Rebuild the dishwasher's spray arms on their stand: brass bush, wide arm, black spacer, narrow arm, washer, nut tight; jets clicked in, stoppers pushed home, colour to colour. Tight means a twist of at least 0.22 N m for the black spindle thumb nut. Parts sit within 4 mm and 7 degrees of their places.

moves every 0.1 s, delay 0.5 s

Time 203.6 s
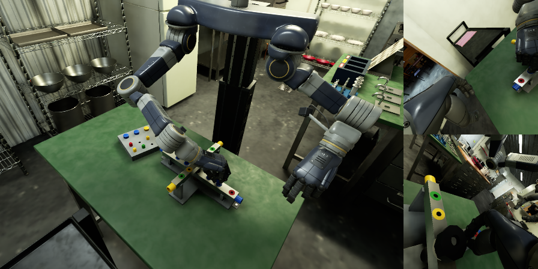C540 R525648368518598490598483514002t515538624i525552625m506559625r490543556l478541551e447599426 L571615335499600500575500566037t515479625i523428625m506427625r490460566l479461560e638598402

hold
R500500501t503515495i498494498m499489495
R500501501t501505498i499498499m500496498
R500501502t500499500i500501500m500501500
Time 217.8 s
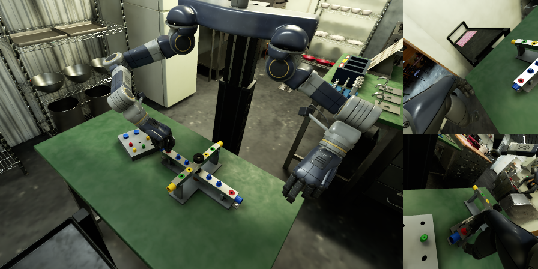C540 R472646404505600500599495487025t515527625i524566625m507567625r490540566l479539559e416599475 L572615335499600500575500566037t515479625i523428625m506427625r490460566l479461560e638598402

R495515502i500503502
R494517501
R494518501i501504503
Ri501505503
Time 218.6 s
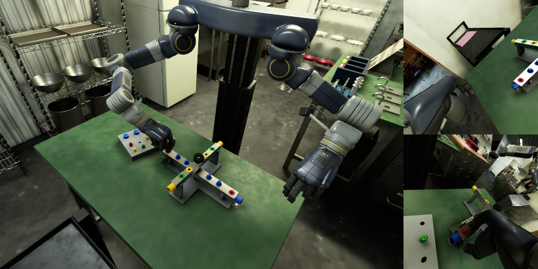C540 R473647404508600499599492487024t515527625i523565624m507567625r490540566l479539559e417600476 L572615335499600500575501566037t515479625i523428625m506427625r490460566l479461560e638598402

R495513502i501511503
R495505502i501512503
R496494502i501511502
R490486505e494486503
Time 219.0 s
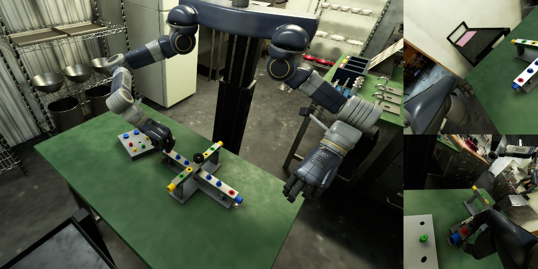C540 R472647404508600499599492486025t515527625i524566625m507567625r490540566l479539559e417601476 L572615335499600500575501566037t515479625i523428625m506427625r490460566l479461560e638598402

R476481511499500503500i500499499
R464485517i499494499
R456493519500500502500i499494499
R454500518i500496499e497491520
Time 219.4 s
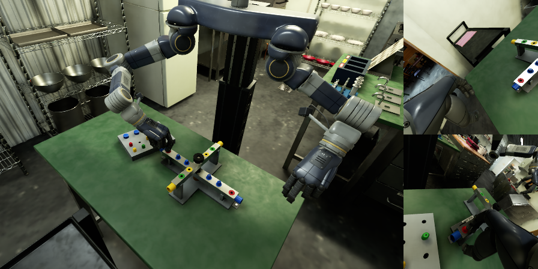C540 R470646404506600500599494487035t515523625i524576627m507571625r490540566l479539559e417600476 L571615335499600500575500566037t515479625i523428625m506427625r490460566l479461560e638598402

R457505516500500502500i500498499
R464507514
R471509512
R480510509501500501500
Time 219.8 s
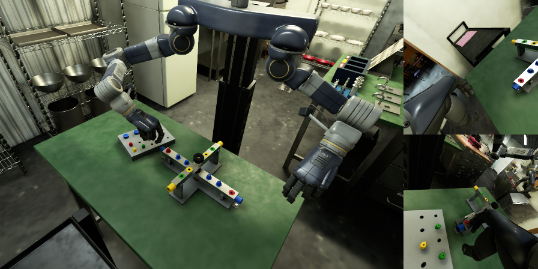C540 R456640410502600499599497486034t515523625i524573626m507571625r490540566l479539559e414595485 L572615335499600500575501566037t515479625i523428625m506427625r490460566l479461560e638598402

R490510505
R497509502
R500507500
R500504500
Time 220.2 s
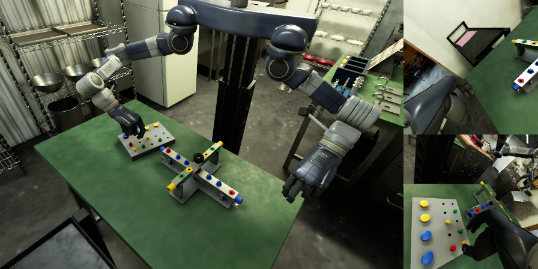C540 R439643416501600499599499486033t515523625i524571625m507571625r490540566l479539559e414594492 L571615335499600500575500566037t515479625i523428625m506427625r490460566l479461560e638598402

hold
hold
hold
R501508501t500506500i500495500m500495500e500500499
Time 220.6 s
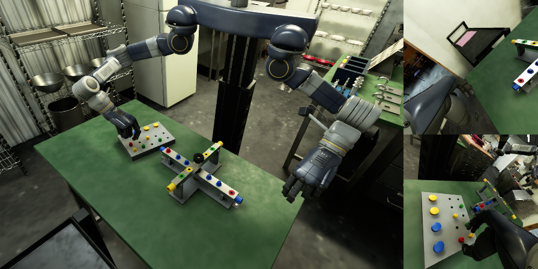C540 R436647417500600500599500486033t515523625i524571625m507571625r490540566l479539559e415595492 L571615335499600500575500566037t515479625i523428625m506427625r490460566l479461560e638598402

R501516501
R500518501t500506500i500495500m500495500
R500515501499499501500t500505500i500495500m500494500
R500511501t500505500i500495500m500495500
R501507501t500505500i500495500m500494500
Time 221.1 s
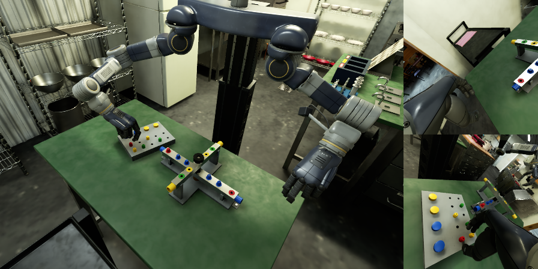C540 R436648417500600500599500486033t515523625i524571625m507571625r490540566l479539559e415595492 L571615335499600500575500566037t515479625i523428625m506427625r490460566l479461560e638598402

R501503501t500506500i500495500m500494500
Rt500506500i500495500m500494500
Rt500504500i500494500m500497500
Rt500501499i500494500m500500499
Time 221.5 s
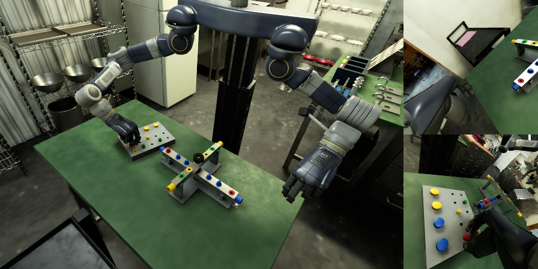C540 R436655417500600500599500487018t515531625i524564625m507563626r490540566l479539559e416598492 L571615335499600500575500566037t515479625i523428625m506427625r490460566l479461560e638598402

Rt500509497i499497499m499495498
Rt501518494i498495497m499491496r500501498l500501498
Rt503524491i498492496m499488495r500500497l501500497
R500500501t502519494i498493497m500491496l501500497
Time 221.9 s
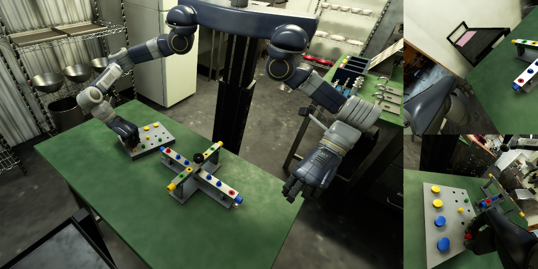C540 R436656417499600500599501487009t515534625i524558626m507558626r490540566l479539559e416599492 L571615335499600500575500566037t515479625i523428625m506427625r490460566l479461560e638598402

Rm500490496r500500497l501500498
Rt501517494r500500497l500500498
Rl500500498
R500498501i499492497r500500497l500500498
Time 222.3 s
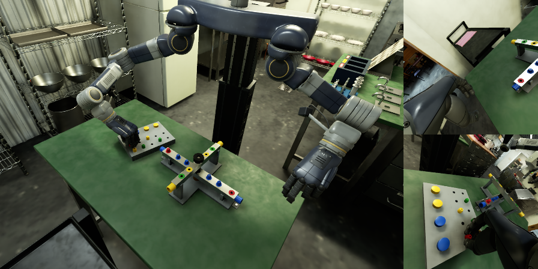C540 R436656417499600500599501487006t515536625i524556625m506557626r490540564l479539558e416599492 L571615335499600500575500566037t515479625i523428625m506427625r490460566l479461560e638598402

R500494501
R501487500m499490495r499501497l500501498
R505481499500500499500e496491498
R515479493499500498500e496492494
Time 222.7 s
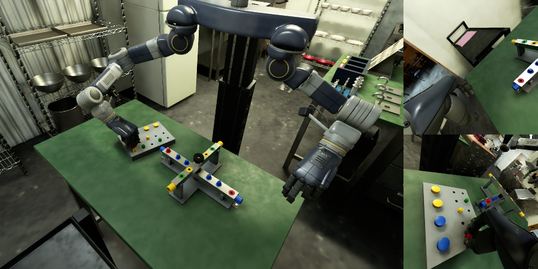C540 R436656417499600500599500487005t516537625i523557626m507557626r491540561l479539555e416599492 L571615335499600500575500566037t515479625i523428625m506427625r490460566l479461560e638598402

R526479486t500517494r500501499l500501499e497496488
R534481482498500498500e498498482
R540482479498500497500e499500479
R542483477498500496500r500502499l500501499e501502475
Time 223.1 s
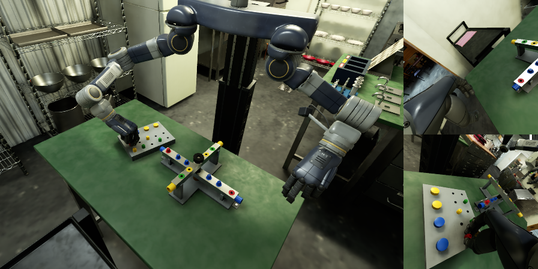C540 R437652416500600499599500487005t516537625i524556625m506557626r490540558l479540553e415597492 L571615335499600500575500566037t515479625i523428625m506427625r490460566l479461560e638598402

R543484476497500496500e502501472
R544484477497500497500e503501471
R544484477497500497500t500518493i498492497e504500469
R543484477497500496500e505498468
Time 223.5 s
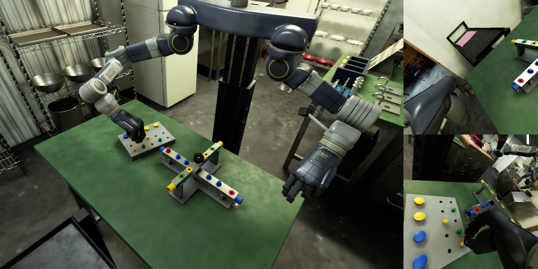C540 R449643410503600497599497487005t516537625i524556625m506557626r490541557l478541551e414595485 L571615335499600500575500566037t515479625i523428625m506427625r490460566l479461560e638598402

R543484477498500496500t500520492i497491496m499489494e507498467
R544484477497501496500t501522491i497490496m499487494e510497465
R544485477497501497500t501524491i497489496e512497465
R544488477497500497500e515498464
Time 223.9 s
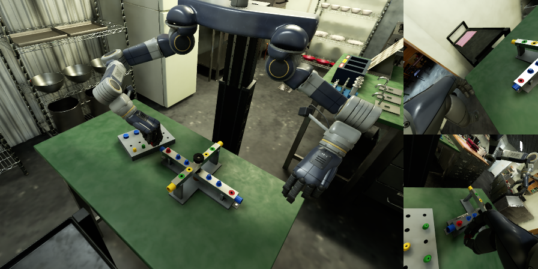C540 R469636398507600494599492488005t516537625i524556625m506557626r490543556l478542551e416595471 L571615335499600500575500566037t515479625i523428625m506427625r490460566l479461560e638598402

R544493476497500496500t501523491e518499465
R544500476497500496500e521502467
R543507476497500496500e524506469
R542515477497500496500e526510473
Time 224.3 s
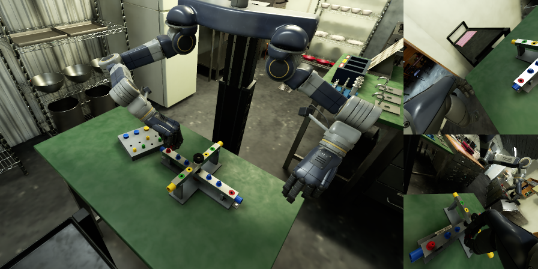C540 R488629387513599491598486487005t515537625i523556625m506557626r490543556l478542551e420594456 L571615335499600500575500566037t515479625i523428625m506427625r490460566l479461560e638598402

R540521479497500497500e528512476
R537523481497500497500e528513480
R534522482497500497500e528512482
R528520485t500523490i498488495m500487493
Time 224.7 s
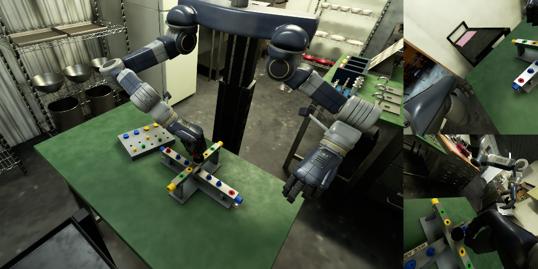C540 R509628375518598487597481488005t515537625i523557626m506557626r490543556l478542551e429594440 L572615335499600500575500566037t515479625i523428625m506427625r490460566l479461560e638598402

R522518488498501498500
R513515493
R506512498t499516494i499492497m499490495
R502508500t499518494
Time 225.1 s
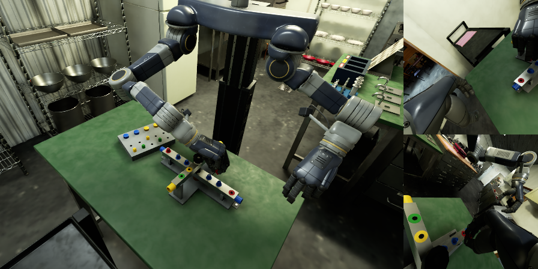C540 R527637365523596484596476489005t515537625i523557626m506557626r490543556l478542551e441599430 L572615335499600500575500566037t515479625i523428625m506427625r490460566l479461560e638598402

R500505501
Rt499518493
Rm499489495
hold
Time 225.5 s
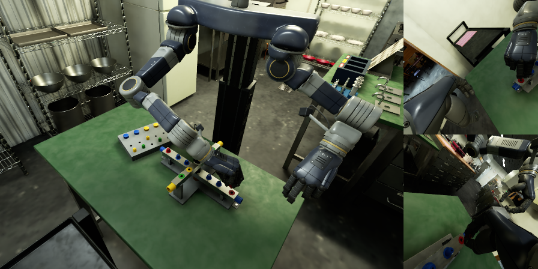C540 R535644360524595483596474489005t515537625i524556625m507557626r490543556l478542551e448603428 L572615335499600500575500566037t515479625i523428625m506427625r490460566l479461560e638598402

Rt500519493m499488494
Ri498492497
Rt500520493
Rt500520492i497491496
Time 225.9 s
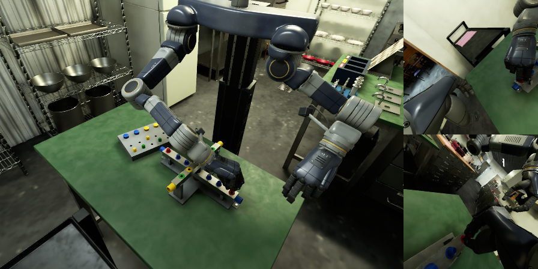C540 R536646360524595482596473489005t515537625i524556625m507558626r490543556l478542551e448603428 L571615335499600500575500566037t515479625i523428625m506427625r490460566l479461560e638598402

Rt500521492
hold
R499499502m499487493
hold
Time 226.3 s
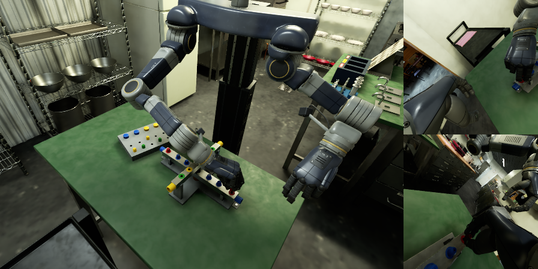C540 R536646360524595482596473489005t515537625i524556625m506557626r490543556l478542551e448603428 L572615335499600500575500566037t515479625i523428625m506427625r490460566l479461560e638598402

Rt501521492m500487494
hold
hold
R500501501t501522491i498490496
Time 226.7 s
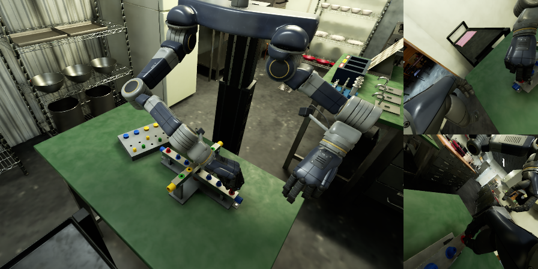C540 R536646360524595482596473489005t514537625i523556625m506558626r490543556l478542551e448603428 L572615335499600500575500566037t515479625i523428625m506427625r490460566l479461560e638598402

R501502501
R500503501
R499503502
R499502502
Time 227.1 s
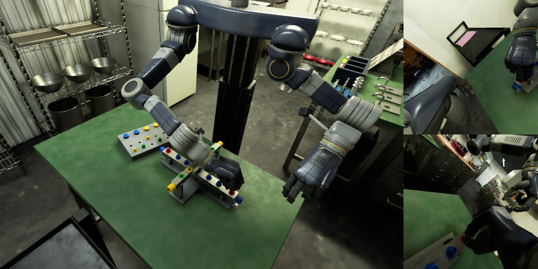C540 R536646360524595482596473489005t514537625i523556625m507558626r490543556l478542551e448603428 L572615335499600500575500566037t515479625i523428625m506427625r490460566l479461560e638598402

R499501502502499502500
R500500501506499507500
R503501499509500512500e513475479
R504502498510500514500
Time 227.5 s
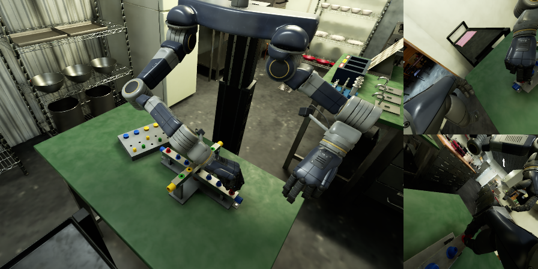C540 R536648360524595482596473489005t514537625i524556625m507558626r490543556l478542551e449604428 L572615335499600500575500566037t515479625i523428625m506427625r490460566l479461560e638598402

R504503498509500513500t502523491m498485492
R503503500506500508500
hold
hold
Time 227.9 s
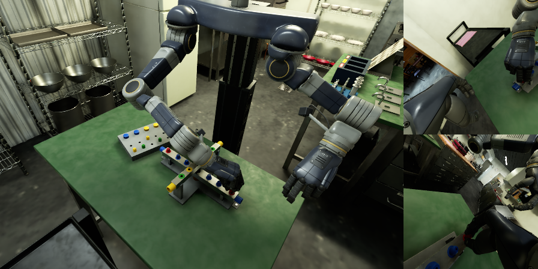C540 R536648360518598488597480489005t514537625i524556625m507558626r490543556l478542551e452599423 L572615335499600500575500566037t515479625i523428625m506427625r490460566l479461560e638598402

R499498502
R500494502
R500495501
hold
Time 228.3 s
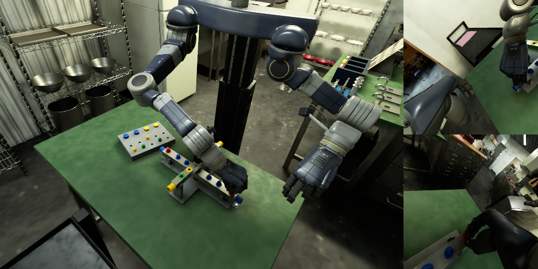C540 R537648359504600499599496487004t514537625i524555625m506557625r490543556l478542551e458593418 L572615335499600500575500566037t515479625i523428625m506427625r490460566l479461560e638598402

hold
hold
hold
R499499502497500496500
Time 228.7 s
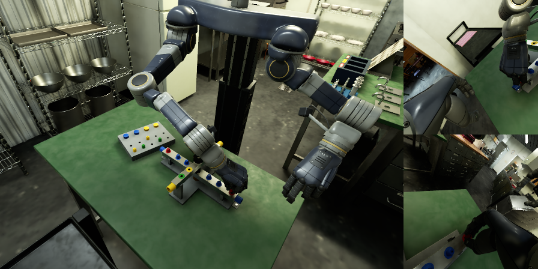C540 R537647359503600499599497487004t514537625i524555625m506557625r490543556l478542551e458592417 L572615335499600500575500566037t515479625i523428625m506427625r490460566l479461560e638598402

R498500503494500492500
R497500504493500491500
R497500504493500490500e486515514
R497500503492501490500
R497500502493501491500
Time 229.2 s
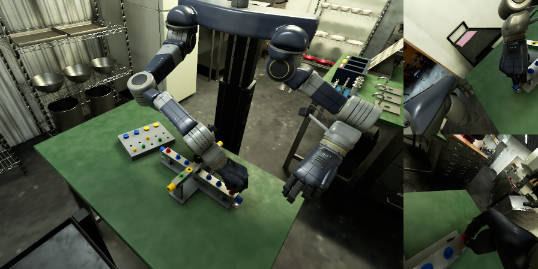C540 R537647359503600499599497487004t514537625i524555625m506557625r490543556l478542551e458592417 L572615335499600500575500566037t515479625i523428625m506427625r490460566l479461560e638598402

R498501502496500495500
R499503502
R499503503
R499502503502500502500
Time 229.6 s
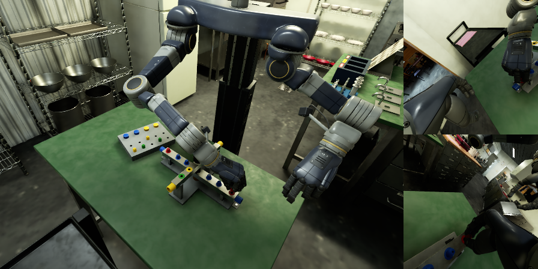C540 R536647360518598488597480488004t514537625i524555625m506557625r490543556l478542551e450600425 L571615335499600500575500566037t515479625i523428625m506427625r490460566l479461560e638598402

R501500501506500507500
R504500498509500511500
R505501497510500513500
R505501498509500513500
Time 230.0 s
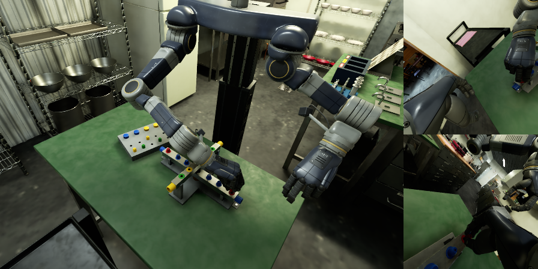C540 R536647360524595482596473489004t514537625i524555625m506557625r490543556l478542551e449604428 L571615335499600500575500566037t515479625i523428625m506427625r490460566l479461560e638598402

R503500499505500508500
hold
R499499502500500500500
hold
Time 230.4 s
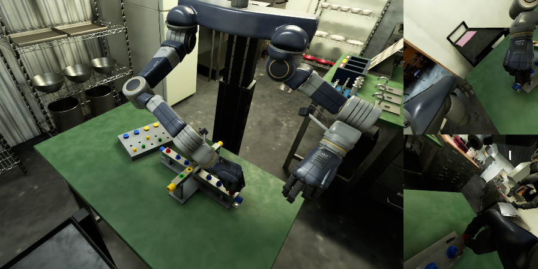C540 R536648360515598490598483487004t514537625i523555625m506557625r490543556l478542551e452599423 L571615335499600500575500566037t515479625i523428625m506427625r490460566l479461560e638598402

Rt502518494i498493497m500489495
R500500501t501506498i499497499m500496498
R500501501t500499500i500501500m500501500
Rt500498500i500502500m500502500
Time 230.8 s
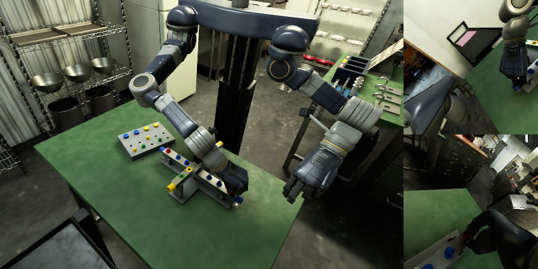C540 R537649359503600499599497487004t514537625i523555625m506557625r490543556l478542551e459593418 L572615335499600500575500566037t515479625i523428625m506427625r490460566l479461560e638598402

Rt500497500i500503500m500503500
Rt500497500i500504500m500504500
R500498501t500492499i500510500m500509499r500498504l500498504
R500493501i500507500m500506499r500499504l500499503e500493498
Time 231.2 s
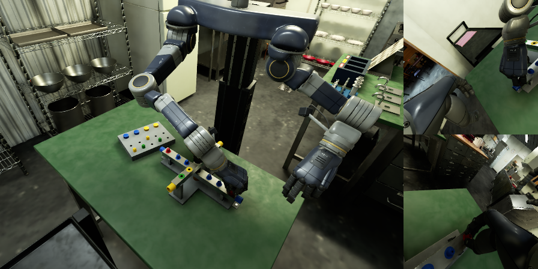C540 R537649359503600500599497487005t515536625i523556625m506557626r490543556l478542551e459593418 L572615335499600500575500566037t515479625i523428625m506427625r490460566l479461560e638598402

R499488501t500496500m500503500r500498507l501498506
R494489501l501500503
R490492500r500500503l500500503
R487495498r500500502l500500502
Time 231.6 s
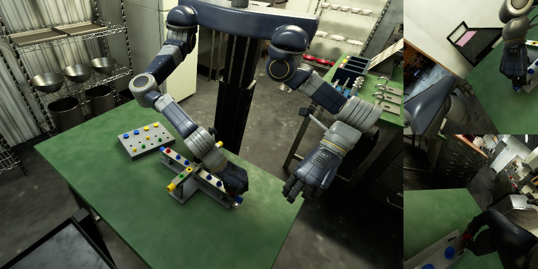C540 R537649359503600499599497487014t514532625i523560625m506562626r490543556l478542551e459593418 L572615335499600500575500566037t515479625i523428625m506427625r490460566l479461560e638598402

R487499498r500500502
R492501499
R497503501r500500501l500500501
R500504502r500500501
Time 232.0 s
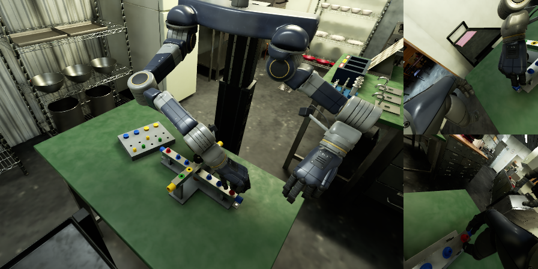C540 R536646359503600499599497487025t514527625i523566625m506567625r490540563l479540556e458591417 L572615335499600500575500566037t515479625i523428625m506427625r490460566l479461560e638598402

R500504502
R499504502l501499501
R498506501
R497508501
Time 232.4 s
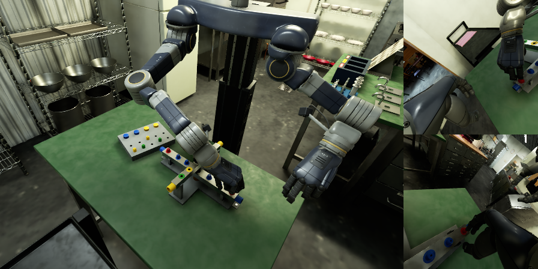C540 R532645357503600499599497487025t514527625i523566625m506567625r490540565l478540558e456591418 L571615335499600500575500566037t515479625i523428625m506427625r490460566l479461560e638598402

R497510502i501502501
R496512502
R496514502i501503502
R495516502
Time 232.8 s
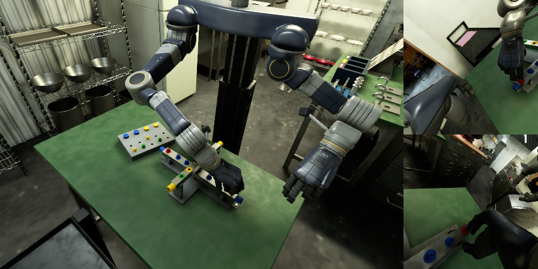C540 R532646357504600499599496487024t514527625i523566625m506567625r490540566l479539560e456592418 L572615335499600500575500566037t515479625i523428625m506427625r490460566l479461560e638598402

R494517502
R494518502i500504502
hold
hold
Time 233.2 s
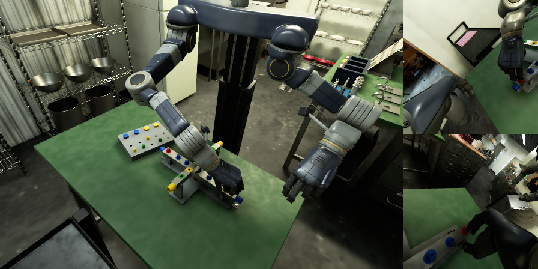C540 R532647357505600499599495487024t514527625i524565624m506567625r490540566l479539560e456593419 L572615335499600500575501566037t515479625i523428625m506427625r490460566l479461560e638598402

R495514502t501496500i501509503m501505500
R495509502i501511503
R495499502i501511502e497492498
R494488504i500510501m500501500
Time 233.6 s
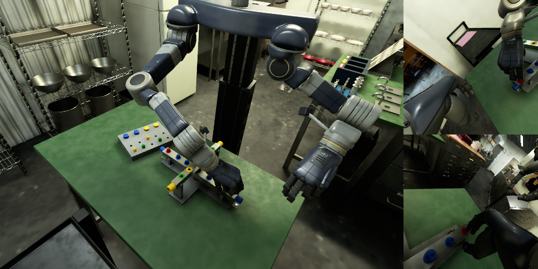C540 R532647357507600499599493486024t514527625i524565624m506567625r490540566l479539560e456594419 L572615335499600500575501566037t515479625i523428625m506427625r490460566l479461560e638598402

R486478511500504502500
R474473518500507501500i500497499
R464476523500509501500t500499500i500494499e460489522
R460479525500510501500e459488527
